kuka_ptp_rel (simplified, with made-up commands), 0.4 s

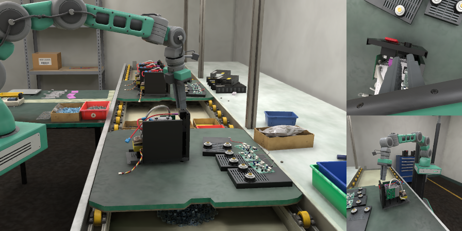R joints 46 31 35 41 -9 60 4, 541 -450 325, 20 -9 -97, -65 -75 -6, 12. Torso joints 582. Camera -778 -740 646, 94 23 -26, 24 -97 1

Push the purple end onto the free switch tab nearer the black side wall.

PTP_REL {A1 2.56, A2 1.15, A3 -0.46, A4 -0.71, A5 -7.39, A6 -0.11, A7 -12.16}
GRIP(52.3)
